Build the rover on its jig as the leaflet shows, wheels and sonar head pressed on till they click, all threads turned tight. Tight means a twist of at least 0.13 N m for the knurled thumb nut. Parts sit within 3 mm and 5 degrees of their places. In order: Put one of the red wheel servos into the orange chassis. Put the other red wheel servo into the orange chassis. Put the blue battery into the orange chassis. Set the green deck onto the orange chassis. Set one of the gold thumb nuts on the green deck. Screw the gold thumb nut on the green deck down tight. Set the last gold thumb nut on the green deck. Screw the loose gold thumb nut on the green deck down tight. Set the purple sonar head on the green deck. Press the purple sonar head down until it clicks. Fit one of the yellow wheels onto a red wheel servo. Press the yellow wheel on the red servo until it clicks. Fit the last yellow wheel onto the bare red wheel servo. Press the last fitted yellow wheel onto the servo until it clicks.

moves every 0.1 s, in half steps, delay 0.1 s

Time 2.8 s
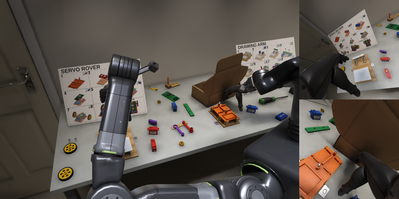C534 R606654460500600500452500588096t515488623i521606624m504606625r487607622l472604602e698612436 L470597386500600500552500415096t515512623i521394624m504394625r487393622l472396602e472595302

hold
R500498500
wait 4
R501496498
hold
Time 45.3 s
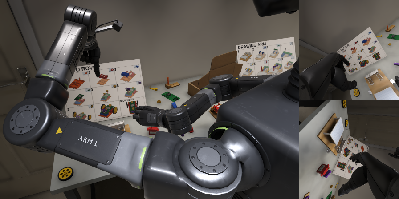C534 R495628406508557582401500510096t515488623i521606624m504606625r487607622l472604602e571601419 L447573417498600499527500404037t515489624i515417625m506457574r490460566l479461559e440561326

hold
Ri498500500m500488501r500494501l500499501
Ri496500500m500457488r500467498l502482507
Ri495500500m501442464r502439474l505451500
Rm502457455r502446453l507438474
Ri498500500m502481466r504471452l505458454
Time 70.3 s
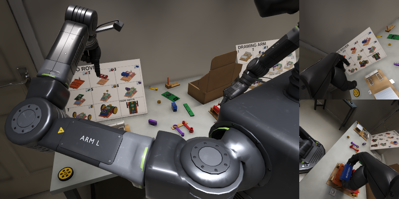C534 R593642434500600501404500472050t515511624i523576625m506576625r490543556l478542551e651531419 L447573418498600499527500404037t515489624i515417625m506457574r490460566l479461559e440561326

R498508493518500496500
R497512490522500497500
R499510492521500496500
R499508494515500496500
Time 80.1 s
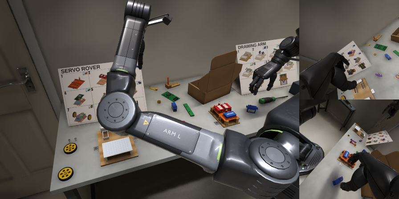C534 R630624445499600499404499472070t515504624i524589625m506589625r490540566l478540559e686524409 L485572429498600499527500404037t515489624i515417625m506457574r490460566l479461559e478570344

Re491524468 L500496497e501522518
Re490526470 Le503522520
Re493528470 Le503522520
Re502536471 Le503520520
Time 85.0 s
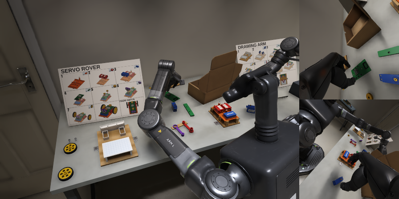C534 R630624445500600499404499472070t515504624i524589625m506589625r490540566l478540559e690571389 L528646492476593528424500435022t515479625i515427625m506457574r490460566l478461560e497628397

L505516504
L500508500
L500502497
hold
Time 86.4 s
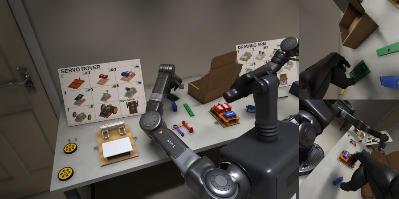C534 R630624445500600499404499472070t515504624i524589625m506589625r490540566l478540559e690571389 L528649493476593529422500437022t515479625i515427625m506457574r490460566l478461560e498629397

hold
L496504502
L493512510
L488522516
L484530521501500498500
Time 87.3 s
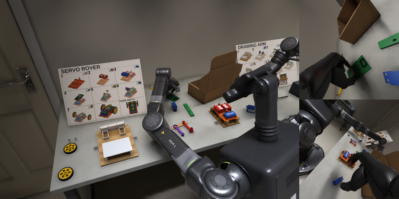C534 R630624445500600499404499472070t515504624i524589625m506589625r490540566l478540559e690571389 L525658499477593529422500437022t515479625i515427625m506457574r490460566l478461560e501633399

L498504499
hold
hold
Lt500496500i500503500
Lt500494500i500505500
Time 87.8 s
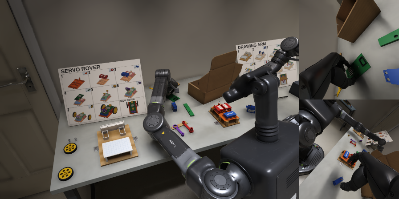C534 R630624445500600499404499472070t515504624i524589625m506589625r490540566l478540559e690571389 L524659499477593529422501437022t515479625i515427625m506457574r490460566l478461560e501633399

Lt500494500i500505500
Lt500499500i500506500
Li500506500
Li500506500
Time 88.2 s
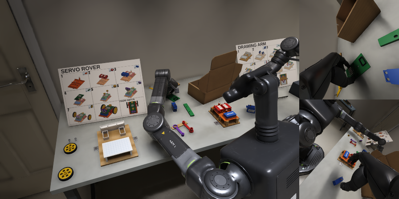C534 R630624445500600499404499472070t515504624i524589625m506589625r490540566l478540559e690571389 L524659499477593529422501437016t514475625i515432626m506457574r490460566l478461560e501633399

Lt501497499i501503499
Lt501488497i501509497m500500499r500500499l500500499
Lt502480495i503517495m500500497r500500497l501500497
Lt502475493i503522493
Lm500500497r500500497l501499497
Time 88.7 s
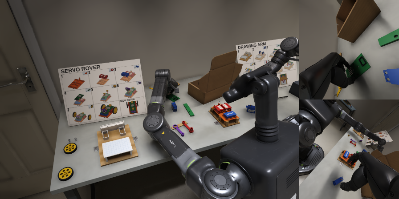C534 R630624445500600499404499472070t515504624i524589625m506589625r490540566l478540559e690571389 L524659499477593529422500437009t515471624i516437625m506457572r490460564l479461558e501633399

Li503519493m500500497r500500497l501500498
Lm500500497l500500498
Lm500500497r500500497l500500498
hold
Lm500500497r500499497l500499498
L500494497
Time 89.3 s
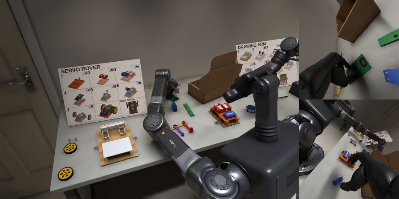C534 R630624445500600499404499472070t515504624i524589625m506589625r490540566l478540559e690571389 L524659499477593529422500437009t514471624i515437625m506456567r490460559l479460554e501633399

L500488497m500500497l500499498
L499474494500500503500t502486496i502513496r500499498
L498456489499498504500t502492498i501508498m500499498
L495436476499492512500r499499499l500499499e493454492
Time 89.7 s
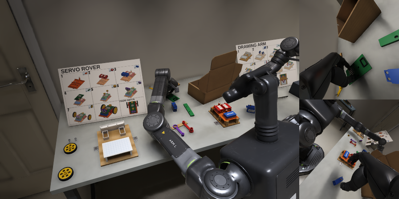C534 R630624445500600499404499472070t515504624i524589625m506589625r490540566l478540559e690571389 L524656499476593529422499437009t514471624i515437625m506456564r490459557l478459552e501631399

L489422462497486520500m500499499r499498499
L482414444495480529500t501490497i502510497
L477412430495476536500t500488497i502512497
L478412423494474541500t500486496i502514495
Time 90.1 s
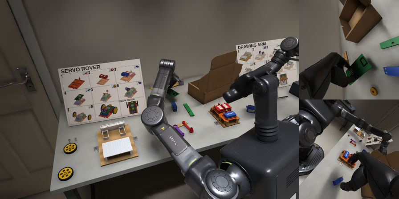C534 R630624445500600499404499472070t515504624i524589625m506589625r490540566l478540559e690571389 L521640490459588523431486429010t515471624i515437625m506455563r490457556l478458551e497618395

L476414422493472542500t501484495i502516494
L486422422494478538500t502482495i503518494
L501434423495488529500t502480494i503519493e496444472
L525452426497508518500e488462473
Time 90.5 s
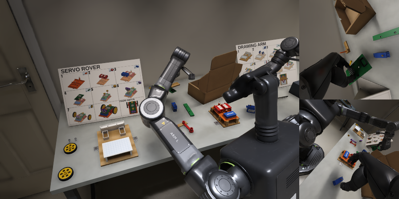C534 R630624445500600499404499472070t515504624i524589625m506589625r490540566l478540559e690571389 L517624475433574512450467420010t515471624i515437625m506455563r490457556l478458551e497605390

L550472430499528504500e476486475
L576492432499546492500e467510477
L589502435500556483500
L598510436498562479500
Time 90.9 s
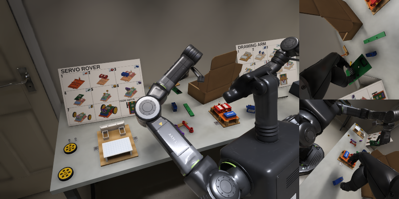C534 R630624445500600499404499472070t515504624i524589625m506589625r490540566l478540559e690571389 L529619461436572526434466433009t515470624i515437625m506455563r490457556l478458551e491605385

L601512439495564476500
L602512442492564477500
L602512442492564477500
L604516448490556477500e514538525
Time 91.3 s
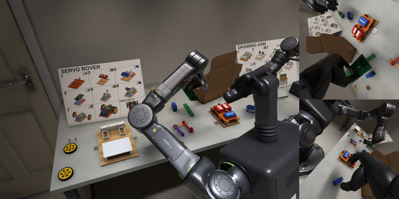C534 R630624445500600499404499472070t515504624i524589625m506589625r490540566l478540559e690572389 L550622450464581546408476469009t515470624i515437625m506455563r490457556l478458551e488613387

L605518461488542476500
L607524481488518476500
L608530499488492476500t502484495i503517494
L599534512487476480500t501490497i502510497
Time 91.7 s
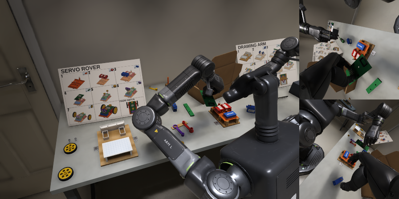C534 R630624445500600499404499472070t515504624i524589625m506589625r490540566l478540559e690571389 L572627444488588546401490492009t515470624i515437625m506455563r490457556l478458551e496618394

L586534515488470483500t501491498
L562530511492474487500t501489497i502512497
L537524508496484492500t501486496i502514496
L516518502498492496500t501488497i501511497
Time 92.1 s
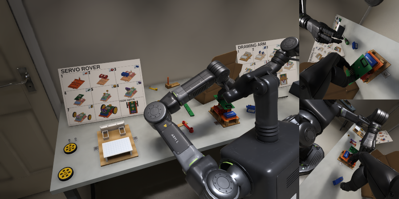C534 R630624445500600499404499472070t515504624i524589625m506589625r490540566l478540559e690571389 L588634447489592537403499474010t515471624i516437625m506455563r490457556l478458551e504619399

L504512501t501491498i501508498
hold
L500500497i501508497
Li501509497
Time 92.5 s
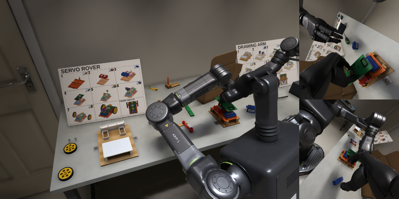C534 R630624445500600499404499472070t515504624i524589625m506589625r490540566l478540559e690571389 L590637448490593536404500472010t515471624i516437625m506455563r490457556l478458551e504620400

hold
hold
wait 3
L499510502492500497500
L500522507485500496500e504514505
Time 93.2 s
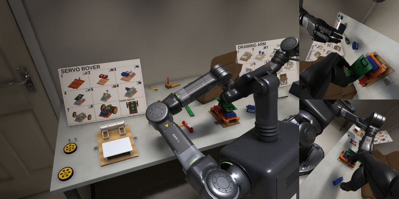C534 R630624445500600499404499472070t515504624i524589625m506589625r490540566l478540559e690571389 L590637448490593536404500472010t515471624i515437625m506455563r490457556l478458551e504621400

L499524504487500498500e502514504
L500514500e502508501
L500506497e500506500
L500504497e500502500
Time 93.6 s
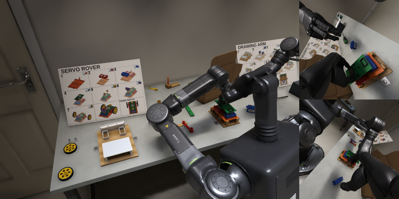C534 R630624445500600499404499472070t515504624i524589625m506589625r490540566l478540559e690571389 L590641449491595529404500472010t515471624i515437625m506455563r490457556l478458551e504623400

L500506497
L500504497
L500504497
L500504497
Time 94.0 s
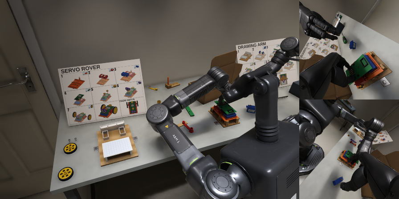C534 R630624445500600499404499472070t515504624i524589625m506589625r490540566l478540559e690571389 L590643449491595529404500472010t515471624i515437625m506455563r490457556l478458551e504624400

hold
hold
hold
L498504499
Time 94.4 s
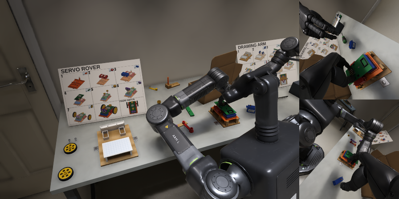C534 R630624445500600499404499472070t515504624i524589625m506589625r490540566l478540559e690571389 L590643449491595529404500472010t515471624i515437625m506455563r490457556l478458551e504624400

L500510497
L498508496
hold
L500498497
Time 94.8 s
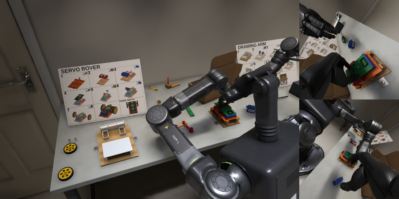C534 R630624445500600499404499472070t515504624i524589625m506589625r490540566l478540559e690571389 L590645449491595529404500472010t515471624i515437625m506455563r490457556l478458551e504625400

hold
hold
Lt501495499i501504499
Lt500499500i500500501
Lt500501500i500499500
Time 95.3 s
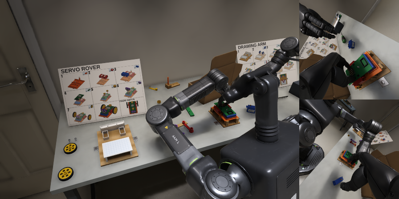C534 R630624445500600499404499472070t515504624i524589625m506589625r490540566l478540559e690571389 L590645449491595529404500472011t515472624i516436625m506455563r490457556l478458551e504625400

Lt500502500i500499500
Lt500502500i500498499
Lt500503500i500497500
Lt500504500i500495500
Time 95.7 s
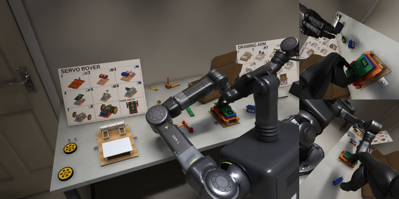C534 R630624445500600499404499472070t515504624i524589625m506589625r490540566l478540559e690571389 L590645449491595529404500472015t514474624i516434625m506455563r490457556l478458551e504625400

hold
Li500496500
hold
L501492496
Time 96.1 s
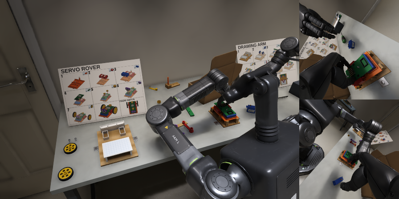C534 R630624445500600499404499472070t515504624i524589625m506589625r490540566l478540559e690571389 L590645449491595529404500472020t514477624i515430625m506455563r490457556l478458551e504625400

L500482493
L502470491t501502500i500499500m500501505r500502504l500502504
L500460490m500501506r500501503l500501503
L500466493m500500506r500502506l501502505
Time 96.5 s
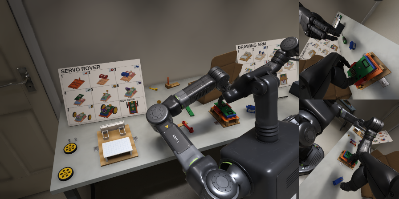C534 R630624445500600499404499472070t515504624i524589625m506589625r490540566l478540559e690571389 L590640447491595529404500472021t515478624i515429625m506456567r490459558l478459554e505622400

L500480497m500500506l501500503
L498494499m500500505l500500503
Lm500500504r500500502l500500502
Lr500500502
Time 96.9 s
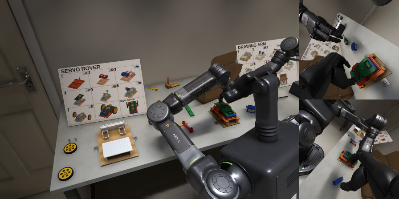C534 R630624445500600499404499472070t515504624i524589625m506589625r490540566l478540559e690571389 L590638447491595529404500472022t515479624i516428625m506456573r490460563l478460557e505621400

Lm500500501r500500502l501500501
Lr500500502l501500501
Lr500500502
Ll500501501
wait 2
L488490493
L470480490
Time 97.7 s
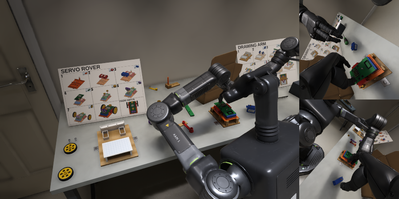C534 R630624445500600499404499472070t515504624i524589625m506589625r490540566l478540559e690571389 L589638447491595529404500472022t515479624i516428625m506456574r490460566l478461559e504621400

L443464482
L426452475
L416444472
L418446473
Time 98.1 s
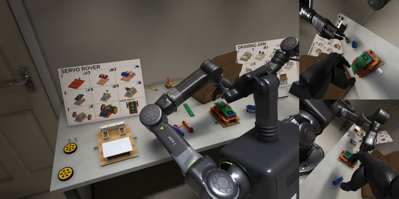C534 R630624445500600499404499472070t515504624i524589625m506589625r490540566l478540559e690571389 L576629443491595529404500472022t515479624i516428625m506456574r490460566l478461559e495619394

L436458479e463488469
L458472486e477486478
L479484494e488492489
L492492497
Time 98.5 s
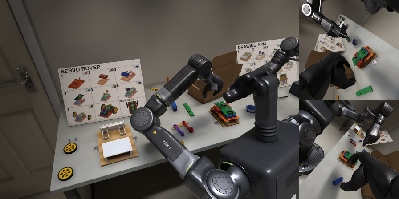C534 R630624445500600499404499472070t515504624i524589625m506589625r490540566l478540559e690571389 L566623440491595529404500472022t515479624i516428625m506456574r490460566l478461559e490617389

hold
hold
hold
R501492496 L501492496
R502482494502500501500e509486502 L502480494e510498503
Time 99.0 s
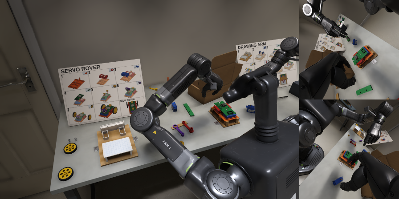C534 R630624445500600499404499472070t515504624i524589625m506589625r490540566l478540559e690572389 L566623440491595529404500472022t515479624i516428625m506456574r490460566l478461559e490617389

R502466494e516468502 L503464492503500500500e517488500
R503452492e516452505 L503450492e520474493
R500444493e512446507 L502444494e522464491
R498442496502500501500e510444507 L500442497e522460491
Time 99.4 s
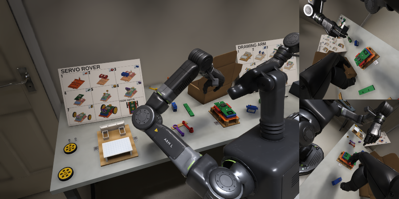C534 R631617444499600500404499472070t515504624i524589625m506589625r490540566l478540559e693563388 L567615439491595530404500472022t515479624i516428625m506456574r490460566l478461559e494612388

R498446499e508444506 L498446499e520460490
R498452499e507446508 L498454499e517462488
R498454499e507448508 L498456499e515460486
R498456499e507450508 L500456497e514462488
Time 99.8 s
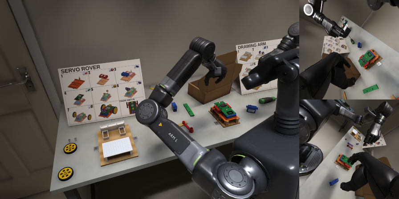C534 R631606444499600500404499472070t515504624i524589625m506589625r490540566l478540559e694552389 L567604439491595530404500472022t515479624i516428625m506456574r490460566l478461559e497604386

R498456499e507450508 L498456499e516462489
R498456499e507450508 L498456499e516462489
R498456499e504450508 L497458498e516462489
R498456499498500499500e504452508 L497458498e514464491
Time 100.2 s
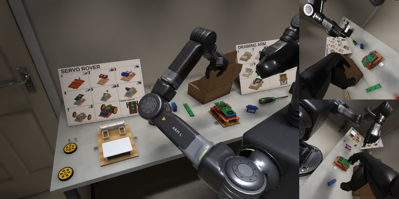C534 R631597444499600500404499472070t515504624i524589625m506589625r490540566l478540559e696542391 L567595440491595530404500472022t515479624i516428625m506456574r490460566l478461559e500596383

R497458500e503454510 L497460500e516466492
R497464500e503456510 L497464500500500500500e518470493
R497474500e506458509 L497476500498500499500e515478494
Re504476508 L497490500e511494498
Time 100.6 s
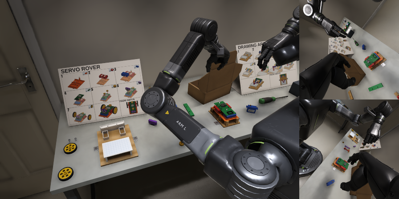C534 R630589445499600499404499472070t515504624i524589625m506589625r490540566l478540559e696532393 L566588440491595530404500472022t515479624i516428625m506456574r490460566l478461559e503590382

R498496499
hold
hold
hold
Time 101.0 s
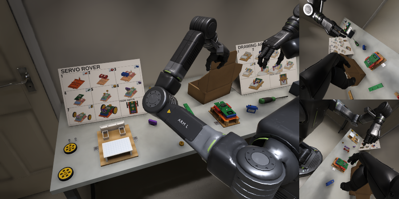C534 R630589445499600499404499472070t515504624i524589625m506589625r490540566l478540559e696532393 L566588440492595529404500472022t515479624i516428625m506456574r490460566l478461559e504591382

hold
B499503500
B496513500
B492528500
